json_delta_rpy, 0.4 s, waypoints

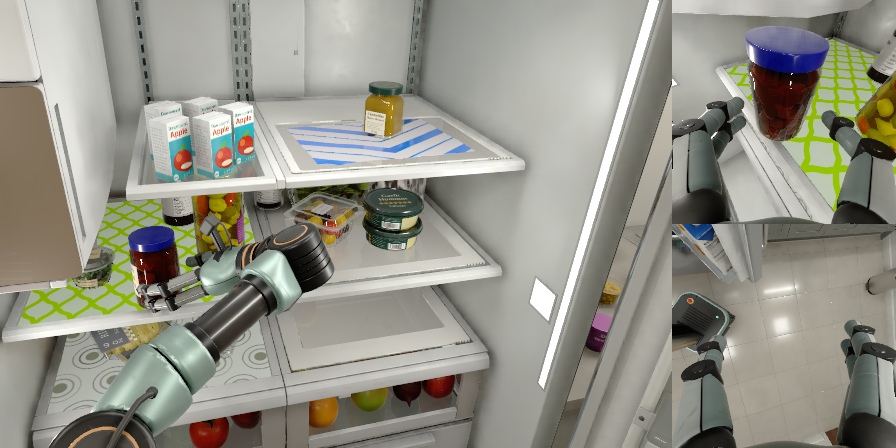R 309 -499 1234, 40 5 -92, 58 -78 21, 126, tips 0 -75 146, 12 74 147, -12 74 147. L 325 696 1251, -11 91 -40, 99 12 0, 86, tips 0 52 145, 12 -51 147, -12 -52 147. Camera -135 171 1696, 78 42 -46, 49 -87 4

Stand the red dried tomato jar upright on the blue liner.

{"right": {"position": {"x": 0.1, "y": 0.1, "z": -0.1}}, "left": {"position": {"x": -3.9, "y": 29.7, "z": -1.4}, "rotation": {"roll": 0.2, "pitch": 0.1, "yaw": 0.0}, "thumb": {"thumb_x": 0.0, "thumb_y": 0.1, "thumb_z": 0.0}, "index": {"index_x": 0.0, "index_y": -0.2, "index_z": 0.0}, "middle": {"middle_x": 0.0, "middle_y": 0.2, "middle_z": 0.0}}}
